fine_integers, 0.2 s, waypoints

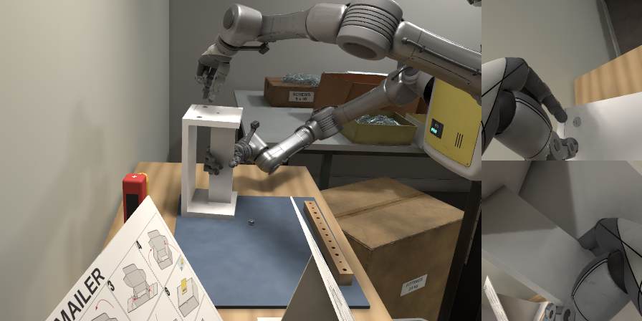R 700 -105 157, 3 100 -1, 100 -3 3, 20, tips 15 25 131, 23 67 131, 7 55 131, -11 65 131. L 738 -188 327, 23 8 -97, -34 94 0, 12, tips 15 -31 134, 16 -70 136, 7 -47 80, -11 -44 71. Base. Camera 805 1023 590, -13 -93 -35, -99 12 6
70027,-10523,15738,-12266,-12193,-12468,2024,1461,2480,13109,2311,6737,13145,685,5511,13083,-1081,6468,13050,73820,-18815,32703,-5048,28577,611,1158,1534,-3089,13398,1611,-7017,13554,703,-4718,7973,-1104,-4370,7107,0,0,0

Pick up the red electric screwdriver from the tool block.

70013,-10506,15808,-12263,-12365,-12505,529,762,6588,11517,2294,5236,12731,615,4761,12785,-1078,6166,12976,73817,-18698,33092,-5051,28569,619,1194,1502,-3038,13448,1575,-7079,13479,690,-4649,7970,-1106,-4370,7117,-12,-2,4
